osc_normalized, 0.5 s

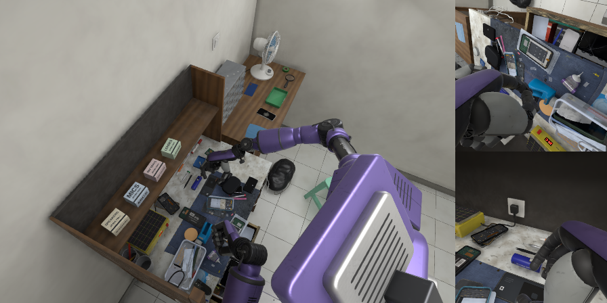R 697 -513 68, -1 53 -85, 100 8 4, 37, tips 26 38 209, 26 126 210, 11 77 130, -17 70 116, -37 69 104. L 507 -104 214, 72 40 -57, -6 86 51, 0, tips 58 -137 165, 50 -193 212, 9 -70 112, -17 -66 103, -39 -66 95. Camera 341 194 1552, 20 -53 -83, -90 -43 6

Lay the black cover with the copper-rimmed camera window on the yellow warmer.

[0.024, -0.050, -0.114, 0.050, 0.127, -0.039, 0.56, 0.000, 0.000, 0.000, 0.000, 0.000, 0.000, 0.000, 0.000, 0.000, 0.000, 0.000, 0.000, 0.000, 0.000, 0.000, 0.000, 0.000, 0.000, 0.000, 0.000, 0.000, 1.00, 0.000, 0.000, 0.000, 0.000, 0.000, 0.000, 0.000, 0.000, 0.000, 0.000, 0.000, 0.000, 0.000, 0.000, 0.000]
